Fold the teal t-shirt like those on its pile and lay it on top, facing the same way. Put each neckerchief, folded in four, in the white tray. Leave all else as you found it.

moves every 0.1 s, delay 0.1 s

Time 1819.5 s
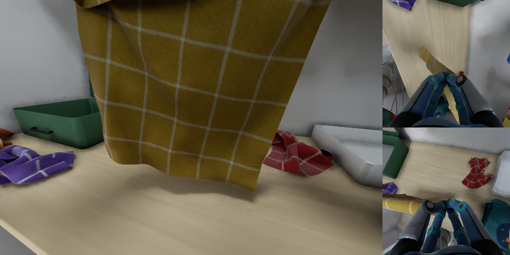C520 R536469295489582556562550440000t500495622i506500624m500507627r494500627e614423256 L463469301519582554460456580000t500505625i505500624m500496621r491500624e382418255 E504520

hold
hold
hold
hold
hold
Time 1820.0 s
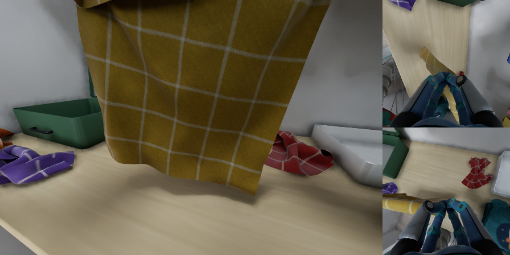C520 R536469295489582556562550440000t500495622i506500624m500507627r494500627e614423256 L463469301519582554460456580000t500505625i505500624m500496621r491500624e382418255 E504520

hold
hold
R500502501 L500504501
R501507503 L500510503
R501512506 L500517506
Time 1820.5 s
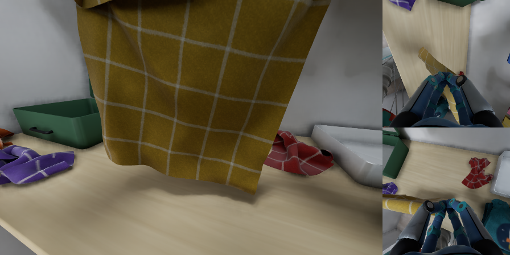C520 R536470295489582557562550440000t500495622i506500624m500507627r494500627e614423256 L463470301519582554460456580000t500505625i505500624m500496621r491500624e383418256 E504520

R502514509 L500521509
R502515513 L501520513
R502515516 L501518517501501500500
R502512521501500500500 L501514521
R502510525502500500500e499508508 L501511525502502501500e507503512
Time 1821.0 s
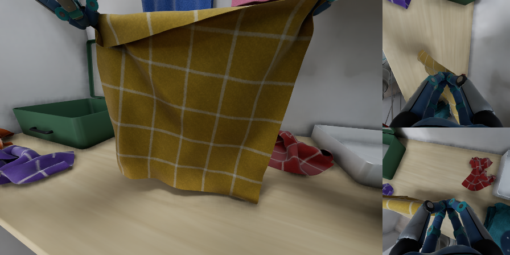C520 R537478302489582556562550439000t500495622i506500624m500507627r494500627e614428260 L463481307519582554461456581000t500505625i505500624m500496621r491500624e384421262 E504520

R502509527e499508508 L502509527503502501500
R503509528502500500500e499510509 L502507528503502501500
R502510528e499511510 L502508528502502501500
R502511526502500501500e498512510 L502509527502501500500
R502513525503500501500e498511509 L501511525502501500500
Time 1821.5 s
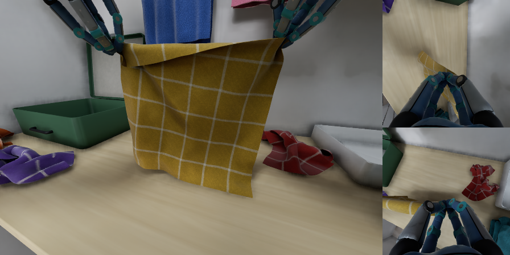C520 R538484317489580558562551441000t500495622i506500624m500507627r494500627e613433265 L465487322520580557464452580000t500505625i505500624m500496621r491500624e388423269 E504520

R502514524 L501512523502501500500
R501515523502500500500 L501513523503501500500
R502517522502500500500 L501513523
R502517520502500501500 L501513520502501500500
R501515517502500501500 L502512517502501500500
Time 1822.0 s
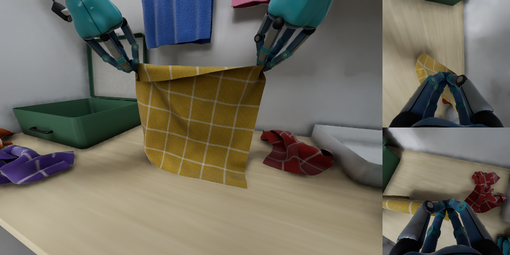C520 R539493331489578561562554443000t500495622i506500624m500507627r494500627e612439271 L465494336521578559466449579000t500505625i505500624m500496621r491500624e392428276 E504520

R501511513 L501509513502500500500
R501508509501499500500 L500506509
L500502504501500500500
R500499500501500500500
hold
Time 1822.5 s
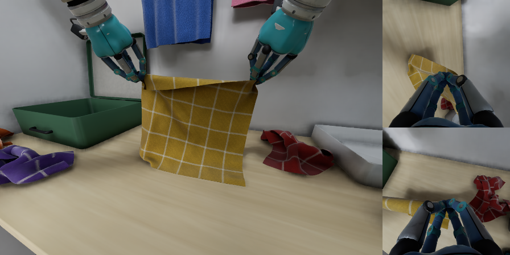C520 R540499337488577563562555444000t500495622i506500624m500507627r494500627e611444274 L466499343521577561467447578000t500505625i505500624m500496621r491500624e394432280 E504520

hold
R500499499
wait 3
L500498499
hold
hold
R498492498499500500500 L498493498498498499500
